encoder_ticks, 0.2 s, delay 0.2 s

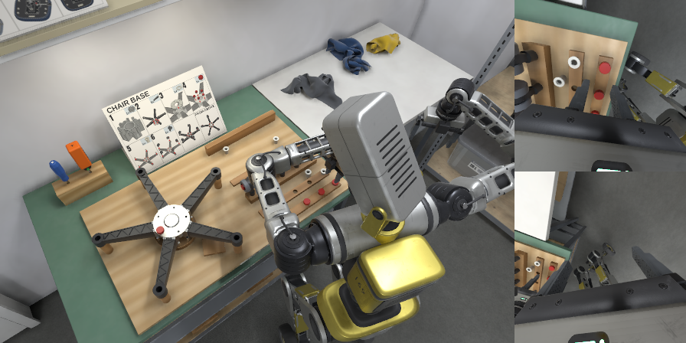R joints 135 89 -108 121 -75 112 -109, 300 -380 257, 0 0 -100, -57 -82 0, 110. L joints 79 1 -84 92 79 -97 16, 360 -80 102, 0 1 -100, -97 -26 -1, 39. Torso joints 367. Base. Camera -231 401 1124, 55 -18 -81, -31 -95 -1
3580,3055,816,3429,1200,3319,804,110,2943,2055,1090,3098,2943,950,2226,39,367,0,0,2048

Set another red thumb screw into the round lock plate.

3580,3056,816,3429,1200,3319,804,110,2918,2011,1072,3039,2914,976,2241,39,367,0,0,2048
